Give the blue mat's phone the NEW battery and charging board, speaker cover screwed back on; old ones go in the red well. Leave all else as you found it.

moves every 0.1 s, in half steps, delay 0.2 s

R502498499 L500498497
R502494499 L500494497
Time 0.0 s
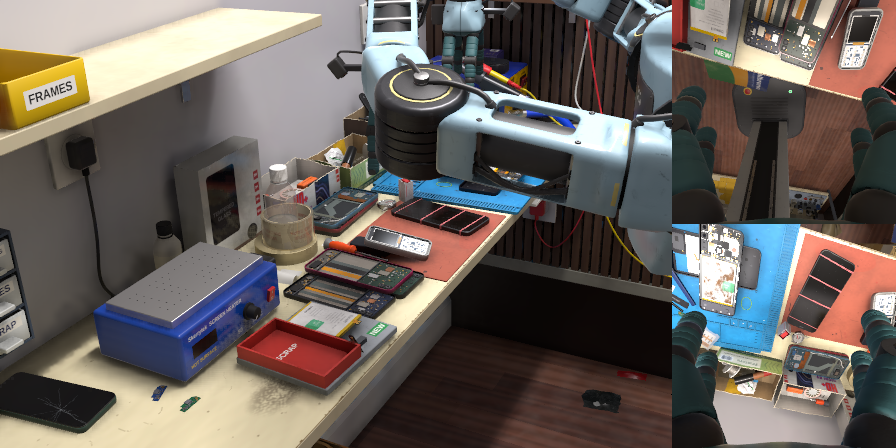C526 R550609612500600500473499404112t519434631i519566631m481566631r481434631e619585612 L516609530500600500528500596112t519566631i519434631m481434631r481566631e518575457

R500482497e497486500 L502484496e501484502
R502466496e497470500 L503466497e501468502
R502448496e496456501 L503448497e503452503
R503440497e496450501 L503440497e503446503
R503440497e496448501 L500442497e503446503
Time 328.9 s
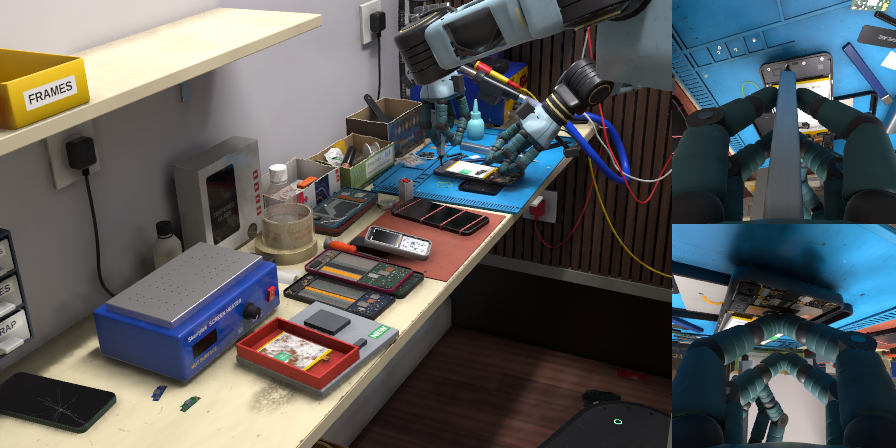C526 R569657634429570505493500400000t517492628i519502626m481505629r481495629e678608659 L548647646511599490562501578007t518513631i519490631m481496630r481506630e533586577

L497514518499350498500
L493514519498350497500
L488514519498350497500
L483512515498350497500
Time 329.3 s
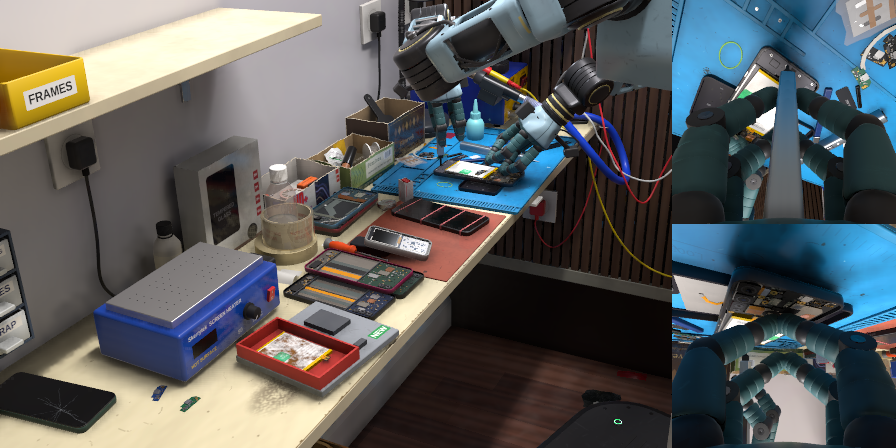C526 R569657634429570505493500400000t517492628i519502626m481505629r481495629e678608659 L549647649515599502483500599007t518513631i519490631m481496630r481506630e532591573

L482512513499350498500e513534483
L479514508499350498500
L480514505501350497500i499524486
L479514501502350499500
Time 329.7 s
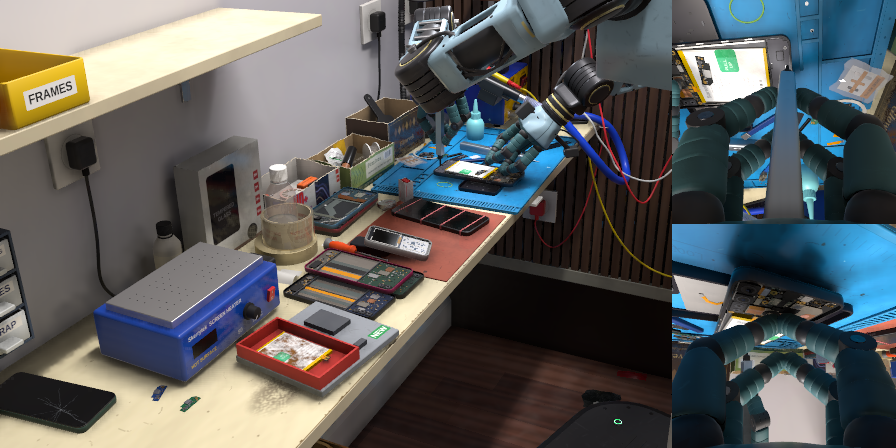C526 R569657634429570505493500400000t517492628i519502626m481505629r481495629e678608659 L548647653509599513415501553007t518513631i519490631m481496630r481506630e533595570

L480514498500352500500i499524487
L484514496500372500500t501484493i499524486
L485512495500400500500i499524486
L490506495502438499500i499524486
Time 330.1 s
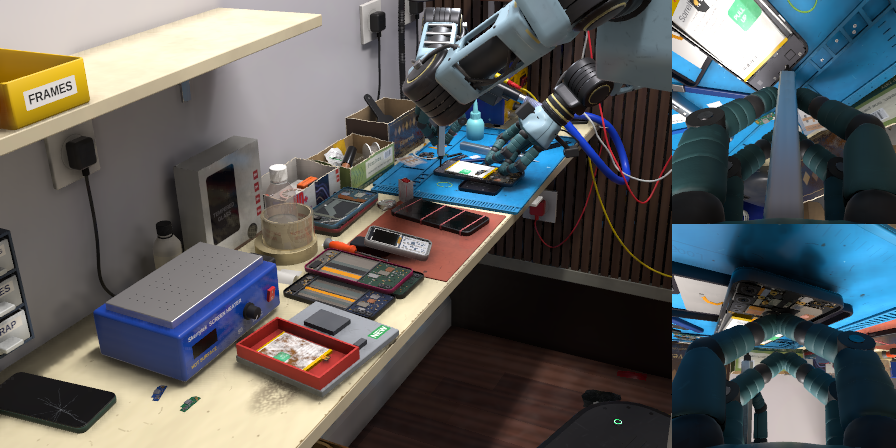C526 R569657633429570505493500400000t517492628i519501626m481505629r481495629e678608659 L544647654497599516404501471007t518513631i519490631m481496630r481506630e536600569

L493500497502472499500i499524486
L500496500500512500500i499524486
L505494504500546500500i499524486
L510494505500588500500i499524486
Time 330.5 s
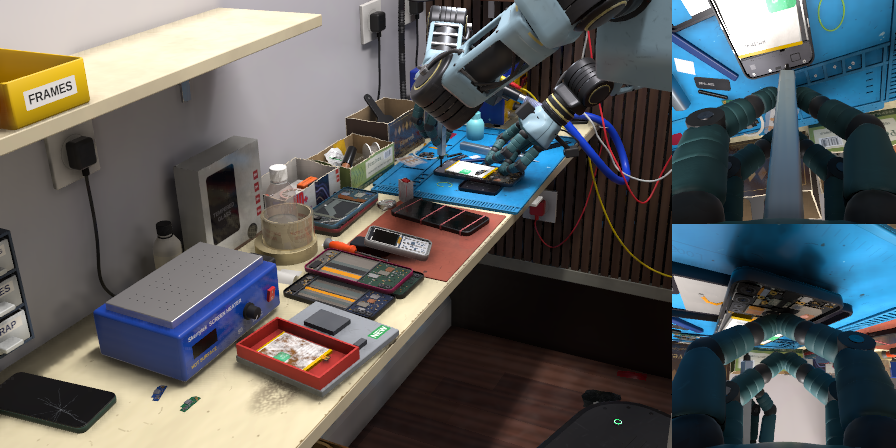C526 R569657633429570505493500400000t517492628i519501626m481505629r481495629e678608659 L542647653491599513425502434007t519513631i519490631m481496630r481506630e539601570

L515494505500620500500i499524486
L519498505500642500500i499524486
L525498506500650500500i499524486e486476508
L525500503499652498500i499524486
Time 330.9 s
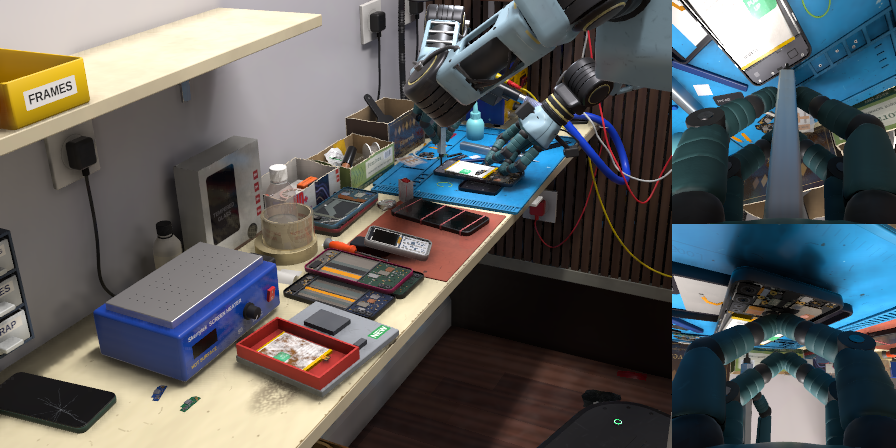C526 R569657634429570505493500400000t517492628i519501626m481505629r481495629e678608659 L544646654496599515405501468007t519513631i519490631m481496630r481506630e536599569

L524500502499654498500i499524486
L521500496500654500500i499524486
L517500494502654499500i499524486
L514498492502652499500i499524486
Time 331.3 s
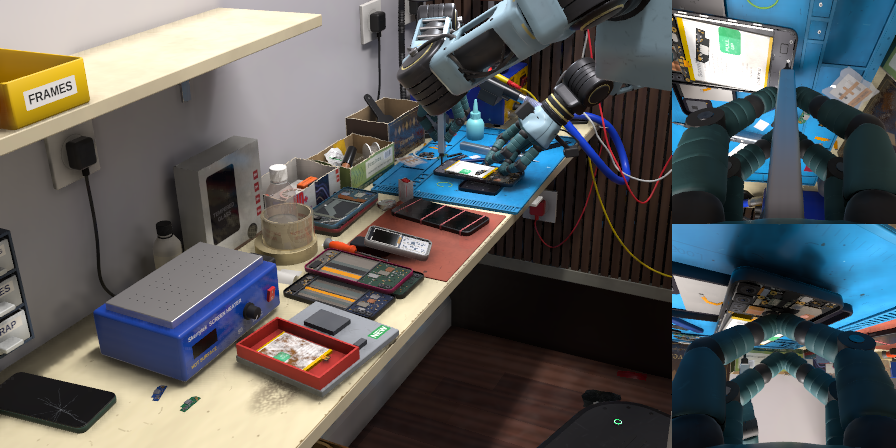C526 R569657634429570505493500400000t517492628i519501626m481505629r481495629e678608659 L548646654509599512414502552007t519513631i519490631m481496630r481506630e534595572

L508500490500652500500i499524486
L505500490500654500500i499524486
L499500491500654500500i499524486
L495500491500654500500i499524486e519476535
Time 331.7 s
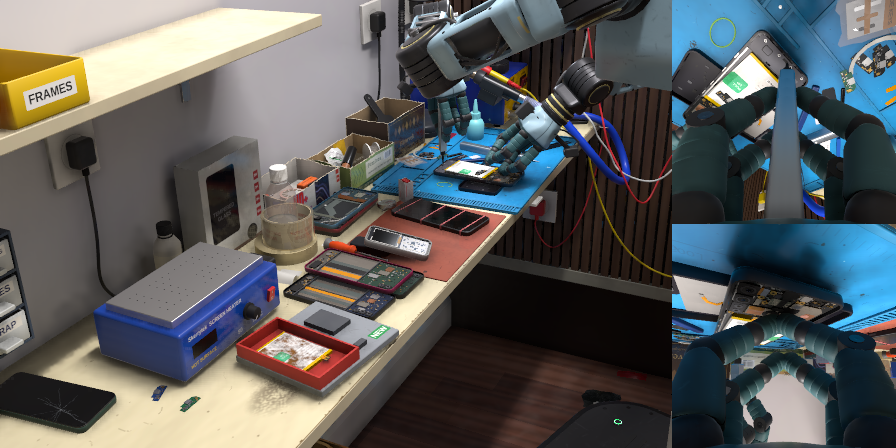C526 R569657634429570505493500400000t517492628i519501626m481505629r481495629e678608659 L551645652516599501485501599007t519513631i519490631m481496630r481506630e534589576

L491498496500654500500i499524486e521478531
L489500497500654500500i499524486
L488500503500654500500i499524486
L485500507500652500500i499524486
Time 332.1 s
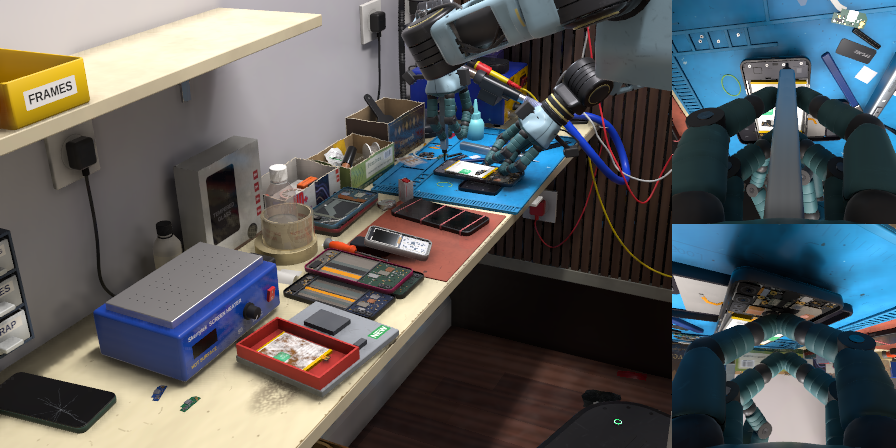C526 R569657634429570505493500400000t517492628i519501626m481505629r481495629e678608659 L550645650510599489567502574007t519513631i519490631m481496630r481506630e537585582

L484498512500652500500i499524486
L482498513500652500500i499524486
L482500513500654500500i499524487
L483500515500654500500
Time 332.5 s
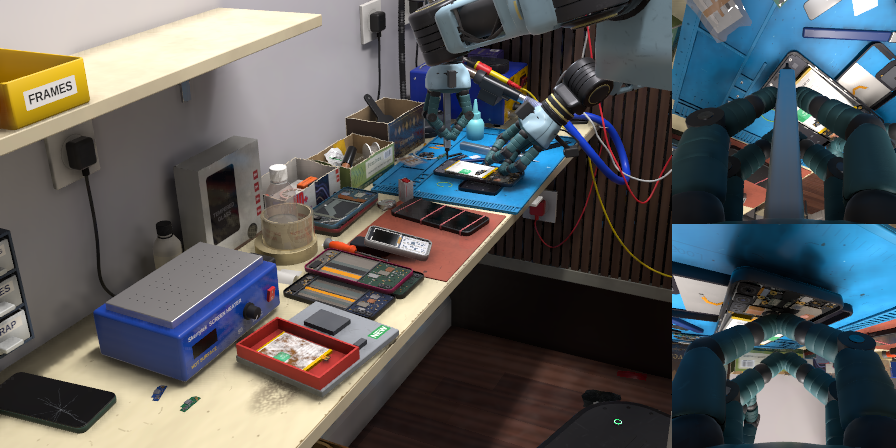C526 R569657634429570505493500400000t517492628i519501626m481505629r481495629e678608659 L548645652498599485600501496007t519513631i519490631m481496630r481506630e539581586

L486502516500652500500
L490502518500652500500
L494502518500644500500e477492486
L498504513500604500500e484502486
